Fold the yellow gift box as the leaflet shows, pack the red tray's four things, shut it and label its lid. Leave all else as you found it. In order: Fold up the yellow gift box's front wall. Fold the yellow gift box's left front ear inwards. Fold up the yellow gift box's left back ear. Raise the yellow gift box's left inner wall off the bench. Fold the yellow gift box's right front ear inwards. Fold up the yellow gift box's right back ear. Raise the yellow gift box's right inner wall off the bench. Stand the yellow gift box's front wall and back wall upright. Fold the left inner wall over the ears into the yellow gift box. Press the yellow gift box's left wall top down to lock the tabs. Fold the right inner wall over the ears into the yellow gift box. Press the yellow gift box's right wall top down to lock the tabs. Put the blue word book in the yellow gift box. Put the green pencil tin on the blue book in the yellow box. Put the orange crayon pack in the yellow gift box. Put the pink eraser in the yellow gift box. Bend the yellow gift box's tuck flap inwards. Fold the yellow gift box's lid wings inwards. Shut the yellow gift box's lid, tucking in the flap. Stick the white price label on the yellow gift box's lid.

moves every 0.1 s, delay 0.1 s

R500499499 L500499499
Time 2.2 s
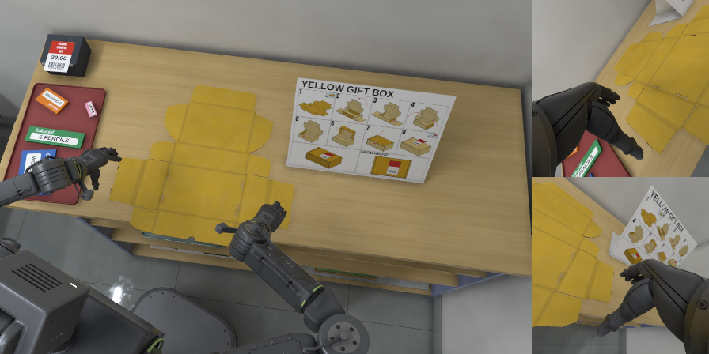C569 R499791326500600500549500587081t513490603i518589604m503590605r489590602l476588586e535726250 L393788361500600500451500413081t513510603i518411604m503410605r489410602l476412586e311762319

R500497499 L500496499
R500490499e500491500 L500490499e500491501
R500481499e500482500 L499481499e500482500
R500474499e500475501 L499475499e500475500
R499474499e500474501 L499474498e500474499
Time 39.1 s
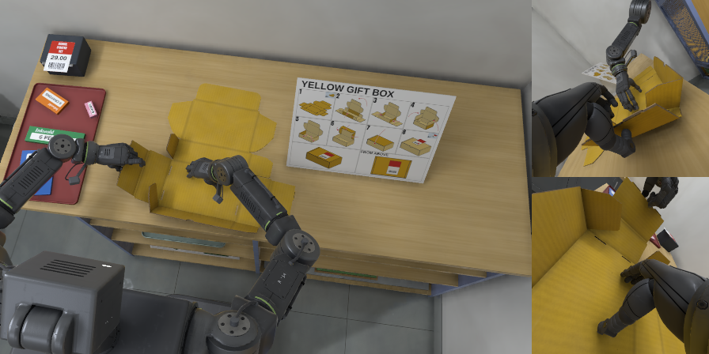C569 R454823368497600502409496542081t514491602i518589604m503585606r489590602l476588586e517764299 L406804371542591502409542497028t513489591i513433591m505464562r492466556l482467550e333760308

Rm501494502 L490494505499500514500e494482511
Rm501495502 L495484506499499519500
Rm501496502 L498477506499499523500
Rt501502500 L500475505499499524500
Rm501497501 L500478505499499521500
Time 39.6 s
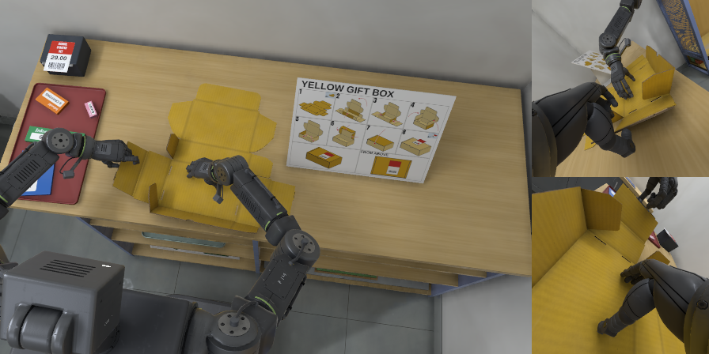C569 R454823368497600502409496542081t514492602i518589604m503586606r489590602l476588586e517764299 L402801373524597501403524496028t513489591i513433591m505464562r492466556l482467550e331753312

Rm501498501 L500483504499499516500
Rm501498501 L499489502500499510500
Rm501499501 L500494501
hold
Rm501500502
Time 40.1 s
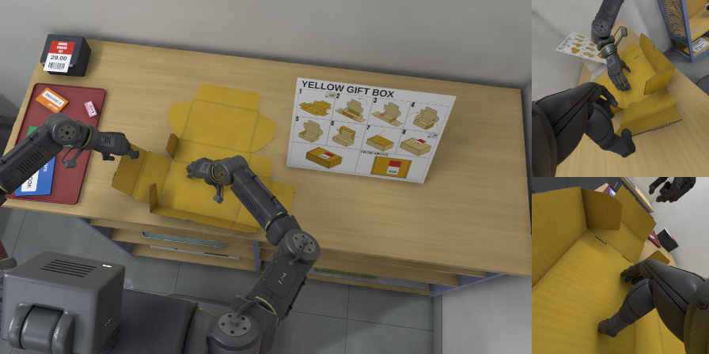C569 R454823368497600502409497542081t514492602i518589604m503587606r489590602l476588586e517764299 L401795374502600500400502495028t513489591i513433591m505464562r492466556l482467550e332748317

Rm501500501
Rm501501501
hold
Rm501502501 Lt500501501i500499502m500500501
Lt501504507i500494509m499499511r499500503l500500502
Rt500501501m501503501 Lt501511512i502486513m499489529r499499522l501503512
Lt501518511i503482510m498464539r497475543l499490534
Rm501504500 Lt499517506i505486504m499454530r497449541l495462539
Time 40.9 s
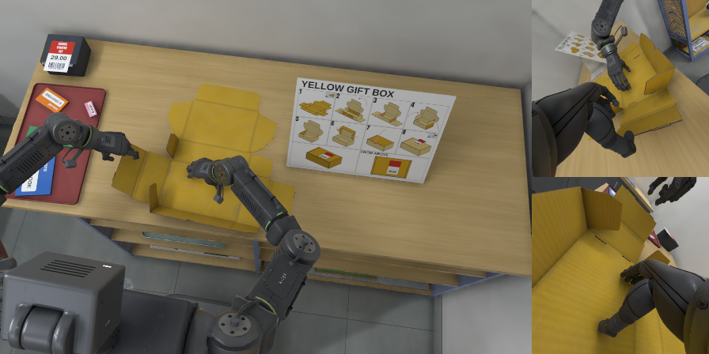C569 R454823368497600502409497542081t514493602i518589604m503587606r489590602l476588586e517764299 L401795374502600500400502495037t514493598i513425601m504463575r491467562l482469553e332748317

Lt499511501i502494500m499462514r499451523l493444522
Rm501505500 Li502499500m500479502r500466504l493455502
Rm501506500 Lm500489500r501486499l499478494
Lr500493499l500492496
R500506498m501507500 L501500500
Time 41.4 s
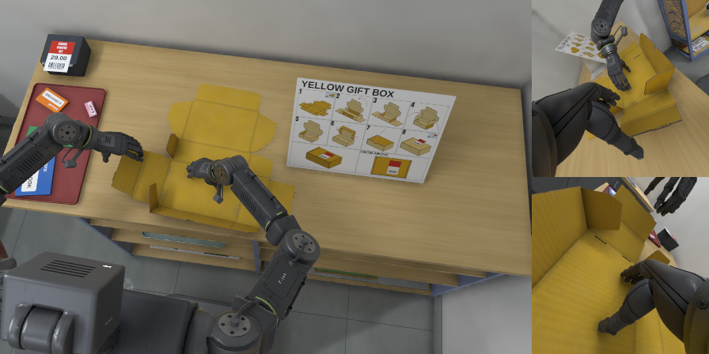C569 R454823368498600502409497542081t514493603i518589604m503587606r489590602l476588586e517763300 L401795374502600500400502495081t513510603i518411604m503414606r489413603l475415587e332748317

R500494498 L512500498
R502479497m501507500 L526501496
R508460493499501499500 L539501494
R516444487500502500500t499497501m499498500 L546500491
R525443475502505504500m499496500 L550499490
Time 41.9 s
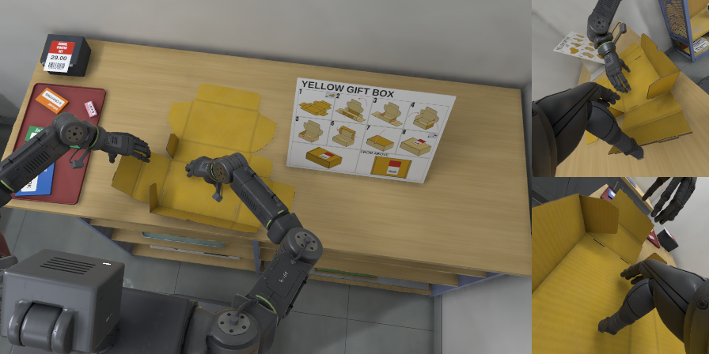C569 R455816367499600501410499543081t514493603i518589604m504594606r489590602l476588586e523760299 L409795374502600500400502495081t513510603i518411604m503411606r489410602l476413586e336750320

R531449464505506508500t499497500e552483465 L550500490
R535466454507508513500 L550500491
R535482447510509516500 L550501491
R535495443511509519500 L550502491
R533500441512509520500 L549504491
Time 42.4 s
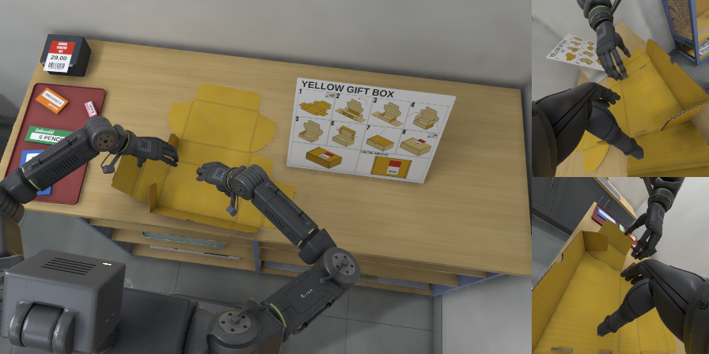C569 R466801354488599509415485550081t513490603i518589604m503590606r489590602l476588586e540756284 L427796370502600500400502495081t513510603i518411604m503411606r489410602l476413586e345753324

R532502442512508520500 L546508492
R529503445511508519500 L542514493e533508510
R526503453510508516500e516483439 L537523494
R522503463508508513500 L533530496
R516503475506506508500 L528533496
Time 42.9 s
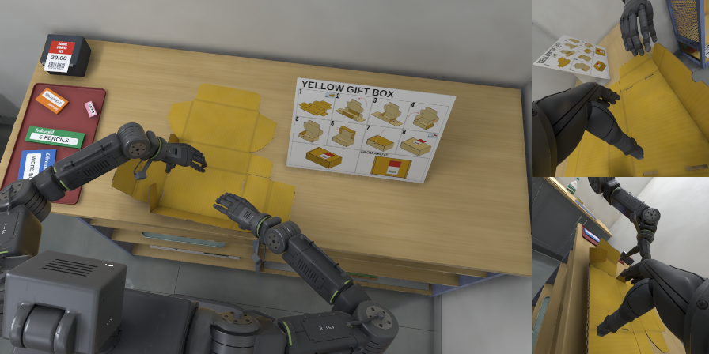C569 R478801331463588529430453554081t513490603i518589604m503590606r489590602l476588586e554748250 L447801367502600500400502495081t513510603i518411604m503411606r489410602l476413586e361758329

R510502486 L523532497
L515523497
R501500498 L508513498
L502505499
hold
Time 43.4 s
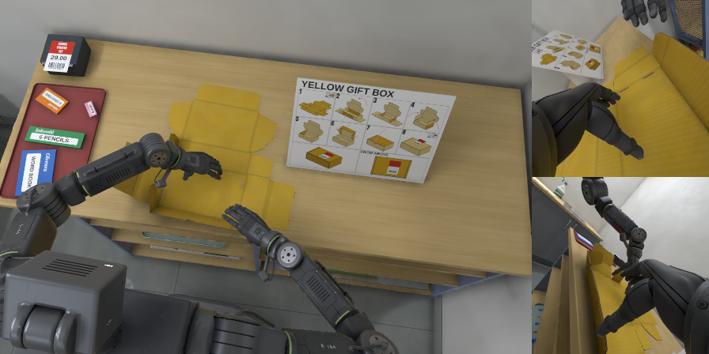C569 R482801326460585534435447554081t513490603i518589604m503590606r489590602l476588586e553750243 L455811367502600500400502495081t513510603i518411604m503411606r489410602l476413586e368761328

hold
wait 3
L498499499
hold
L498499499
hold
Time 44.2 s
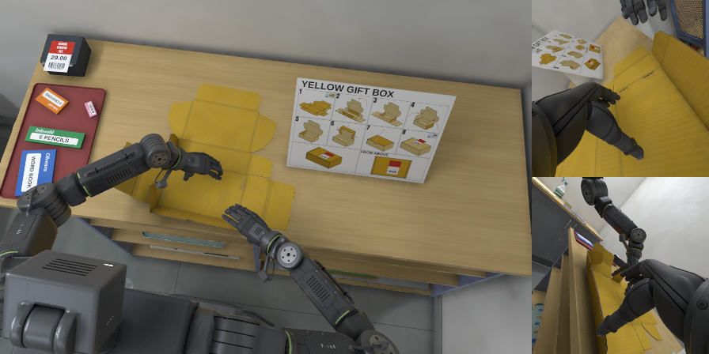C569 R482801326460585534435447554081t513490603i518589604m503590606r489590602l476588586e553750243 L454811367502600500400502495081t513510603i518411604m503411606r489410602l476413586e368762328

hold
Rm500499500
Ri499500500m500492500r500497501
Ri497500500m500472494r500480500l501490505
Ri496500500m501451473r501451484l504464503
Ri496500500m502457460r502449462l506447484
Rm502477465r502468456l505458462
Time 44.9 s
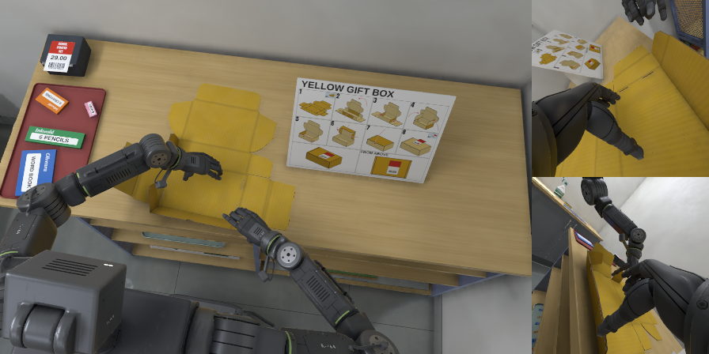C569 R482801326460585534435447554064t513490603i514589604m504542582r490543587l480551589e553750243 L454811367502600500400502495081t513510603i518411604m503411606r489410602l476413586e368762328

Rr501491469l502481464
Rm500499494l500499480
Rm500500498r500500496l500501493
Rl500500496
R499500499t500506501i500498500 L499500499
R500512499t500509499i500493500 L499509499
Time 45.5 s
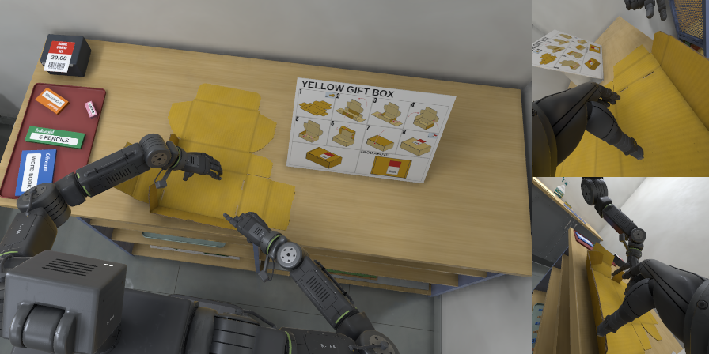C569 R482801326460585534435447554060t513490603i513588604m505537563r491534556l482533551e553750243 L454811367502600500400502495081t513510603i518411604m503411606r489410602l476413586e368762328

R500526498t500512495i500488493 L500520499
R501528498t500513488i500489490 L501528499
R500520498500501500500t500511488i500490487 L501530499
R501518500t500508497i500496500m500500499r500500499 L501527499
R501525501500500500500t500500499i500501499m500499500r500500499 L500523498
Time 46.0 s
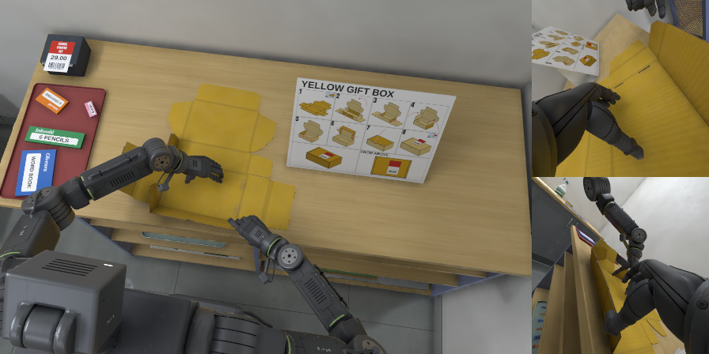C569 R482809326459585534435447554034t513507594i513572596m505537563r491534556l482533550e549756240 L455819367502600500400502495081t513510603i518411604m503411606r489410602l476413586e370764326

R505519510500498500500t500502498i500498497m500499500r501500500e489517507 L499515499
R510503520500495500500t500509497i501489496m500500499r500500499l501500499
R509488531500493500500t501520495i503479494m500500497r500500498l501501498 Lm500499500
R503481537500493500500t500499498i500501498m500501500r500500501l500500501
R492481538500493500500t499493499i499508499m500500501r500500501l500500501
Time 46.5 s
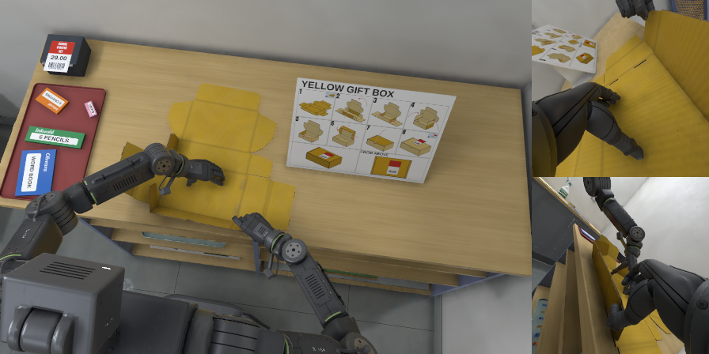C569 R484813331458585532433447552018t513518591i514560592m505536561r492534554l482533549e546761244 L455823366503600501400503495081t513511603i518411604m503411605r489410602l476413586e372766325

R482482536500493499500t498488500 Lm500499501
R472486530500492499500t498493499
R465490523500492499500t499497499
R460495513500492500500e488508530 Lt499498501m500498502
R457500503500492500500t500500499e488508524
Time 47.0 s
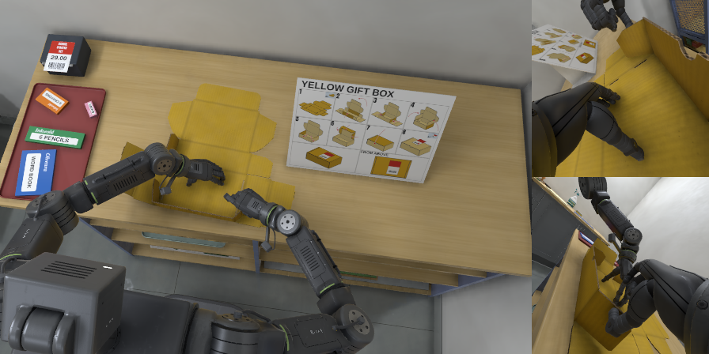C569 R476807345455585527427447544032t512508591i513568591m505536562r492534555l482533550e542764261 L455824367503600501400503495081t513512603i518411604m504411604r489410602l476413586e372766325

R460504494500493500500t501501499 Lm499498502
R464508488500494500500 Lm499498501
R473509485500495500500t501501499 Lm499498501
R480510484500496500500t501501499
R487507487500497501500
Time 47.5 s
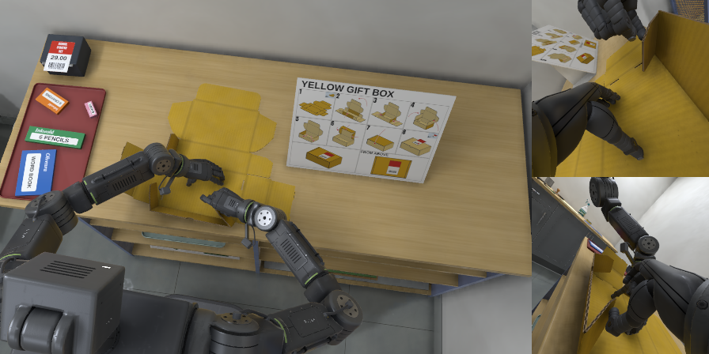C569 R461809342453585523423447537030t512510591i513568591m505536562r492534555l482533550e539768265 L455823367504600501400504494081t513511603i518411604m504411605r489410602l476413586e371766325

Rt501501499
R504497502500500500500
R514492511500503500500t501500499
R524488515500505500500 Lm499498500
R530488514500506500500
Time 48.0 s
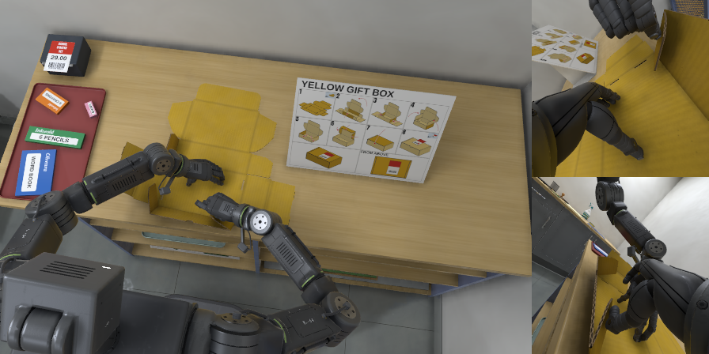C569 R461809342452585523423447536028t513512590i513568591m505536562r492534555l482533550e539767265 L455823367504600501400504494081t513511603i518411604m504410606r489410602l476413586e372766325

R534491509500507500500
R536494504500507500500
R535497504500507499500t500499500
R534498508499506498500e511488494
R533498521497506496500 Lm499497501
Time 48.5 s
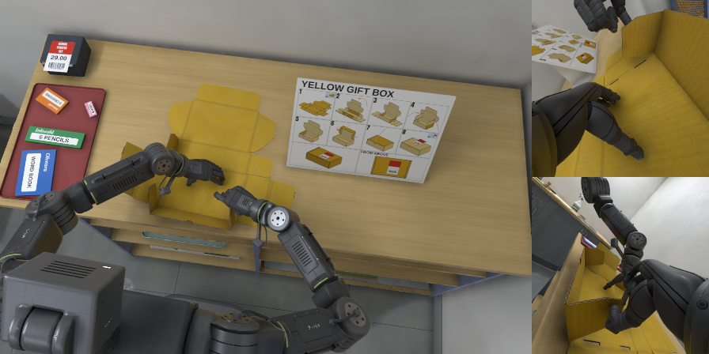C569 R474806345454585527427447543028t513512590i513568591m505536562r492534555l482533550e543764261 L455823367504600501400504495081t513511603i518411604m504411605r489410602l476413586e372766325

R533496535496507494500 Lt499498500
R533500546494507492500
R533505550493507490500
R532515550492507488500
R531522548491507487500
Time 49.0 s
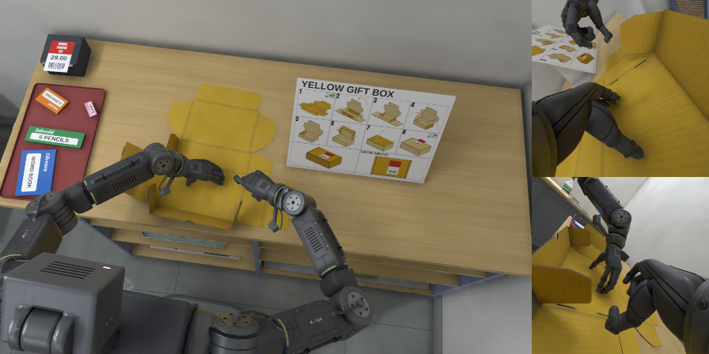C569 R487806358464590525427456552029t513511590i513568591m505536562r492534555l482533550e544760269 L455823367504600501400504494081t513511603i518411604m504410605r489410602l476413586e371766325

R529528546490507486500 Lt499497501
R528530543490507486500e477494547
R524527538491506487500 Lt499496501m498498500
R519523531493505489500
R512515520495503492500 Lt499495501
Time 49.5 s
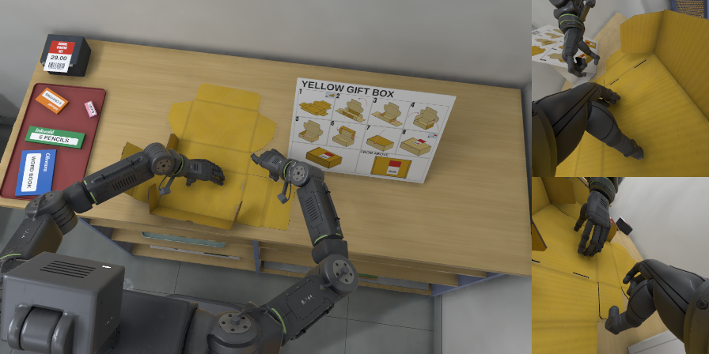C569 R500817376482597514426477564029t513511590i513568591m505536562r492534555l482533550e536759286 L455823367504600501400504495081t513511603i518411604m504410605r489410602l476413586e371766325

hold
Lt500494501
Lt499495501
Lt499496500
hold
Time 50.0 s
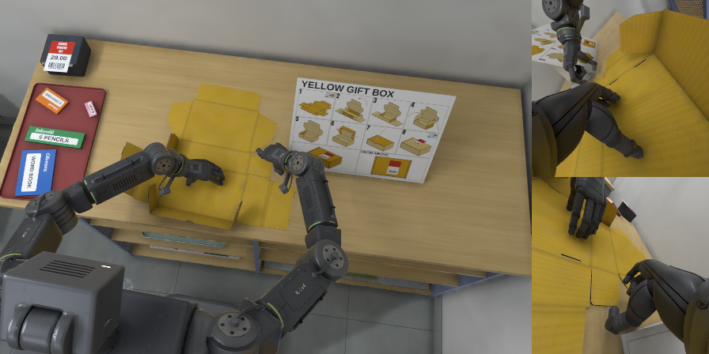C569 R503820380489599510427485566029t513511590i513568591m505536562r492534555l482533550e532758293 L455823366503600501400503495081t513510603i518411604m503409605r489410602l476413586e372766325

hold
hold
R501501501 Lt500496501
R501502501 Lm499499501
hold
R500501501 Lm499499502
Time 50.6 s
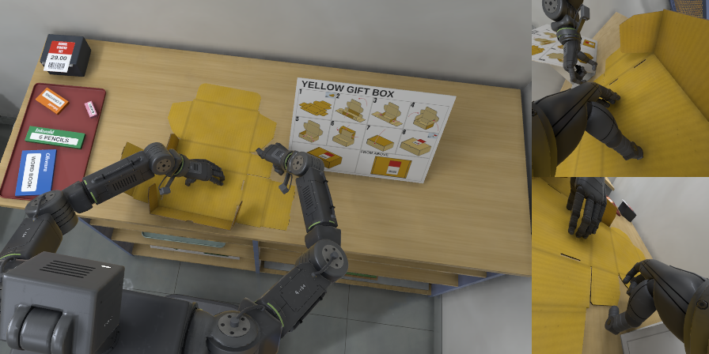C569 R504821381489599510427485566029t513511590i513568591m505536562r492534555l482533550e531758293 L455823367503600501400503495081t513511602i518411604m503410605r489410602l476413586e372766325

hold
Lm498499501
hold
hold
Lm498500501
hold
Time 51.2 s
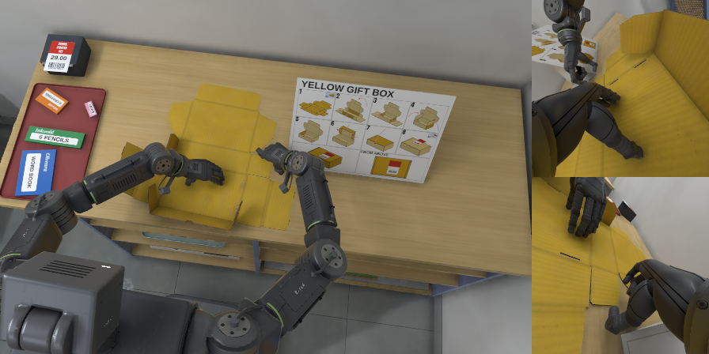C569 R503821381489599511427485566029t513511590i513568591m505536562r492534555l482533550e531758293 L455823367503600501400504495081t513510603i518411604m503410606r489410602l476413586e372766325

hold
R500505500
R500511499 L500507499499500502500
R499516499 Lm498500500
R500517500
R500513500 Lm499500500
R499508500
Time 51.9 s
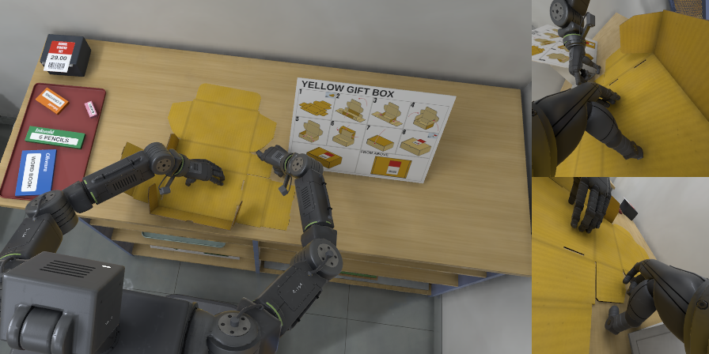C569 R503826381489599510427484566029t513511590i513568591m505536562r492534555l482533550e529760294 L455823366503600500400503495081t513510603i518411604m503410605r489410602l476413586e372766325

R494503501
R489502502t499500500
R488499503
R491496502
R495490501t501500500 Lm499501502
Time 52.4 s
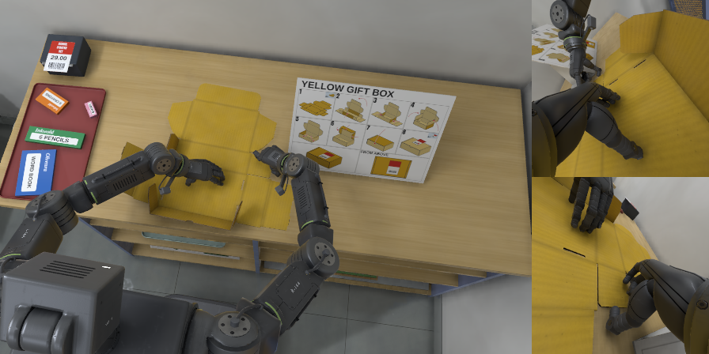C569 R501826381489599510427485566029t512511590i513568591m505536562r492534555l482533550e527760295 L455823366503600500400503495081t513510603i518411604m503410605r489410602l476413586e372766325

R496484501
R494480501
R492478502
R489479502t502502499 Lm499500501
R487480503t503502499
